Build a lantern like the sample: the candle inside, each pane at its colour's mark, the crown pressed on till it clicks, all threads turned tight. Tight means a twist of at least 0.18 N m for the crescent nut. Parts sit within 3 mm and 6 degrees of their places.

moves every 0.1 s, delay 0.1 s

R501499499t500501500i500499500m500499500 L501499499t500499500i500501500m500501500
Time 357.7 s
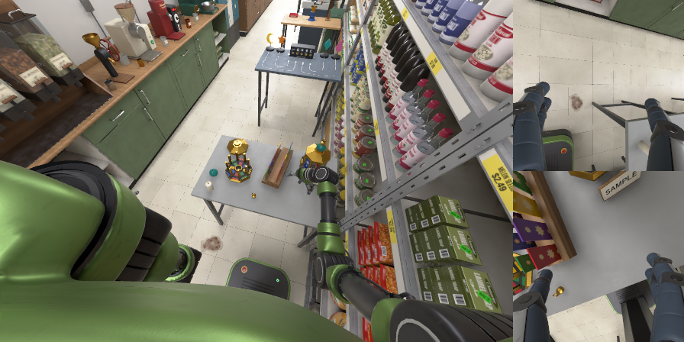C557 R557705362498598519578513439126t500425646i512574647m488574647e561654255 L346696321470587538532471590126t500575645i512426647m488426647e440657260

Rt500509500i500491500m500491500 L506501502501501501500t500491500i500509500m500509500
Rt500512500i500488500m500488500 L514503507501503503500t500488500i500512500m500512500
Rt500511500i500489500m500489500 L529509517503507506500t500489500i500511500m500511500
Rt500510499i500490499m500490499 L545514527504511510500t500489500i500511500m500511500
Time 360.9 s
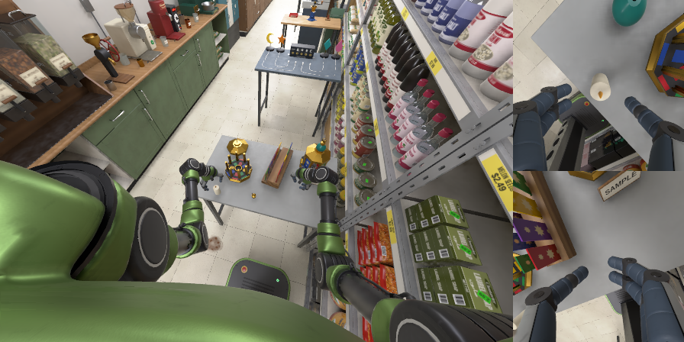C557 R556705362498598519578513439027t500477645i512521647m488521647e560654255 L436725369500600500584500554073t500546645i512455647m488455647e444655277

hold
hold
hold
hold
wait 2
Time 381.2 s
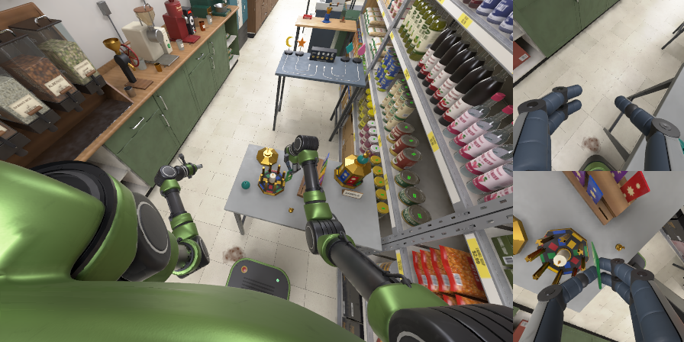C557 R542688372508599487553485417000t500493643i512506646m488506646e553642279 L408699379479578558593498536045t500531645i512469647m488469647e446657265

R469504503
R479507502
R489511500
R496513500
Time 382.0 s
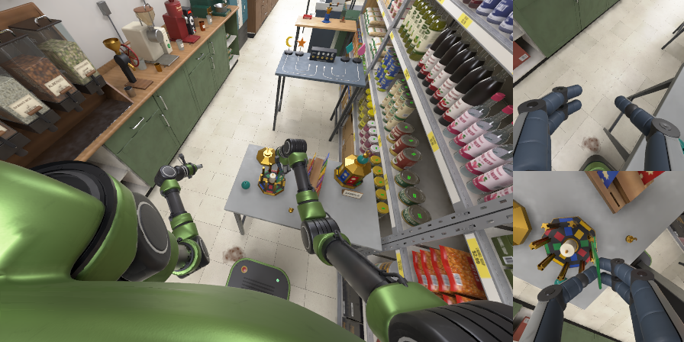C557 R533695373507599488553486417000t500493643i512506646m488506646e550642279 L408699379479578558593498536045t500531645i512469647m488469647e446657265

hold
R501502499
hold
Rt500535473i500466477m500467477
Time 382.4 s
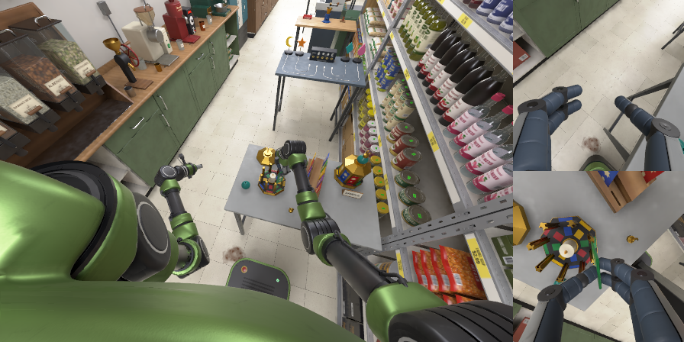C557 R533696373507599488553486417000t500493643i512506646m488506646e550642279 L408699379479578558593498536045t500531645i512469647m488469647e446657265

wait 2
R501506498
R500515498
R501530498
R501541499
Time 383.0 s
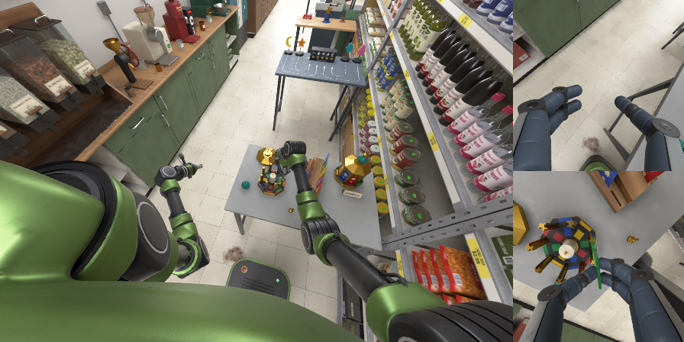C557 R533698373507599488553486416000t500493643i512506646m488506646e550642279 L408699379479578558593498536045t500531645i512469647m488469647e446657265

R501547499
R501545499
R501535499
R501524498
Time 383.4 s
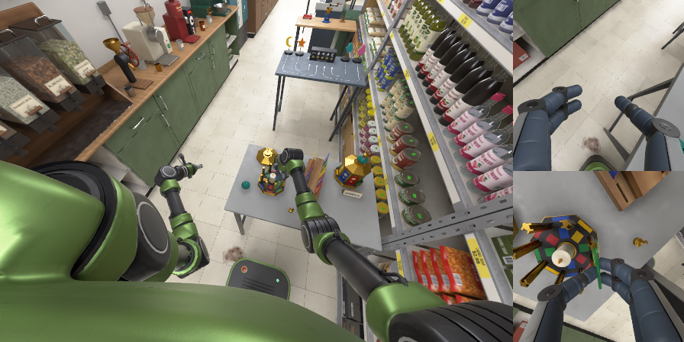C557 R533712373507599488553486417000t500493643i512506646m488506646e550641280 L408699379479579558593498536045t500531645i512469647m488469647e446657265

R501513498
hold
hold
hold
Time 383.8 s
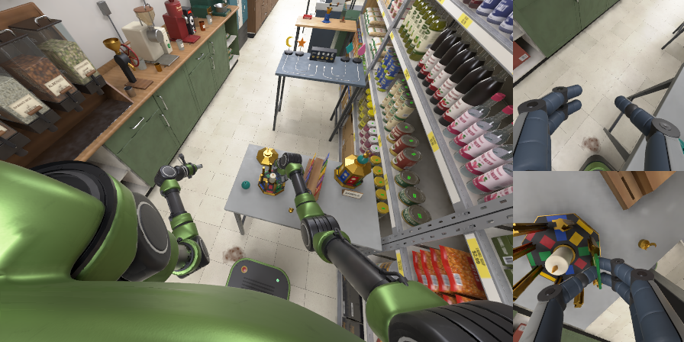C557 R533717373507599488553486416000t500493643i512506646m488506646e550641281 L408699379479578558593498536045t500531645i512469647m488469647e446657265

hold
R501501499t500520489i500481490m500481490 Lt500496500i500505500m500505500
R501502499t500501500i500499500m500499500
R501502499t500499500i500501500m500501500 Lt500496500i500505500m500505500
R501500499t500498500i500502500m500502500 Lt500496500i500505500m500505500
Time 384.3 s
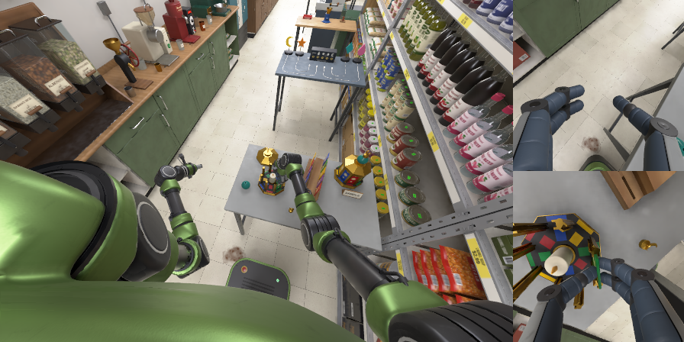C557 R533718373507599488553486417000t500490644i512508647m488508647e550641281 L408699379479579558593498536037t500528645i512474647m488473646e446657265

R501494498500499500500t500497499i500503499m500503499 Lt500496500i500504500m500505500
R502487498501497500500t500492500i500510499m500510499 Lt500501500i500501500m500501500
R507480497503490500500t500486501i500514500m500513500 Lt500489497i500509498m500508498
R513476495505481500500t500490502i500511501 Lt500498500i500501500m500501500
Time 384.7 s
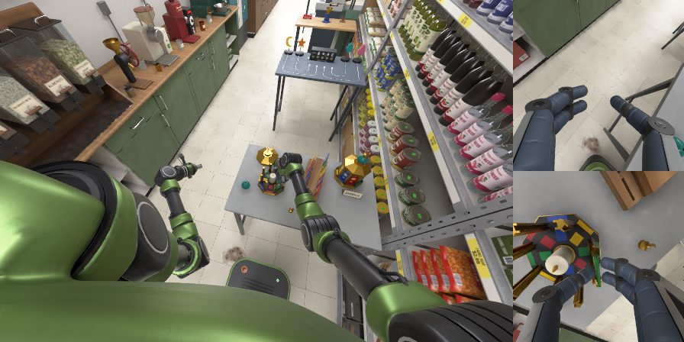C557 R533715373507599489556487418016t500483644i512516646m488516646e551642280 L408699379479579558593498536029t500524645i512478646m488478646e446657265

R521477493508469500500 Lt500489497i500509498m500509498
R527481492510460499500i500502500 Lt500503502i500497501m500498501
R531486493511455498500
R533490496511452497500
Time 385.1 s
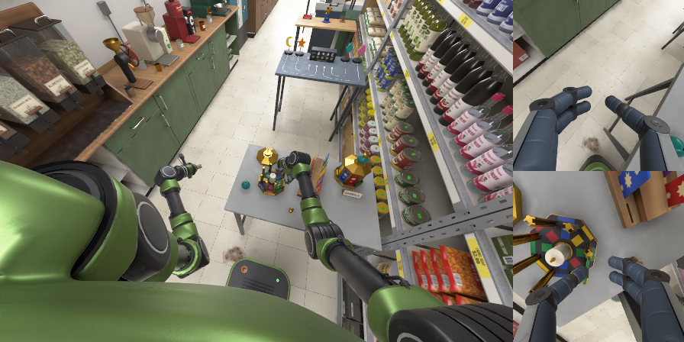C557 R541709372510599501581493442028t500477646i512522647m488522646e555645274 L408699379479578558593498536023t500521645i512480646m488480646e446657265

R534493500511452495500
R534496502510452493500
R534498504509452492500
R534498505507453491500
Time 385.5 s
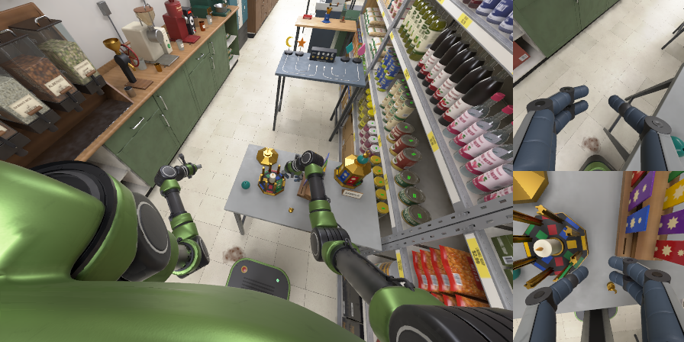C557 R551707373511598518599491488028t500477646i512522646m488522646e559645274 L408699379479578558593498536027t500523646i512478647m488479647e446657265

R534499506506453490500
R534499506505454489500
R534499506504454488500
R534499506502454487500
